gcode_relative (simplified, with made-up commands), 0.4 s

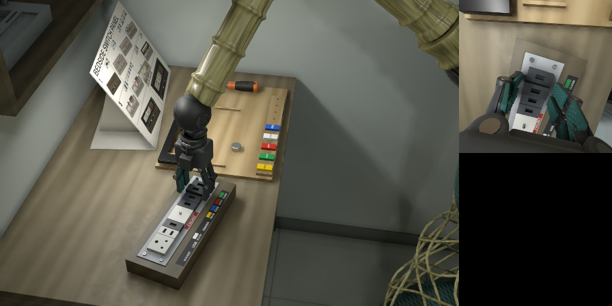R 749 -352 855, 1 0 -100, -71 71 0, 59. Base. Camera 1052 649 1868, -28 -70 -65, -93 36 0

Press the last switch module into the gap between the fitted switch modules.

G91 G1 X0.2 Y0.2 Z7.8 A0.0 B0.0 C0.0 S58.2
